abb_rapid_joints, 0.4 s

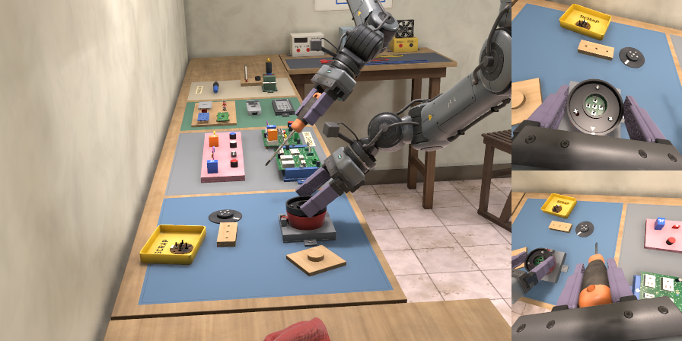R joints 41 54 -126 119 51 -44 -129, 314 -182 187, 67 23 -71, 32 -95 0, 33. L joints 3 12 -81 73 57 -33 -145, 344 23 67, 77 -2 -64, -3 -100 0, 82. Torso joints 669. Base. Camera 505 1176 544, -5 -94 -33, -100 7 -4
T_ROB_R: MoveAbsJ [41.2,53.6,-125.5,118.7,51.3,-44.0,-129.0], vmax, fine, tool0;
T_ROB_R: g_MoveTo 32.7;
T_ROB_L: MoveAbsJ [2.9,11.6,-80.8,73.0,57.2,-33.5,-145.4], vmax, fine, tool0;
T_ROB_L: g_MoveTo 81.8;
Set_torso [669.4];
Set_base [0.0,0.0,0.0];

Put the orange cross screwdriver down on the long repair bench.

T_ROB_R: MoveAbsJ [41.2,53.6,-125.5,118.7,51.4,-44.0,-129.0], vmax, fine, tool0;
T_ROB_R: g_MoveTo 19.7;
T_ROB_L: MoveAbsJ [3.0,12.0,-80.8,73.8,57.1,-33.8,-145.7], vmax, fine, tool0;
T_ROB_L: g_MoveTo 79.5;
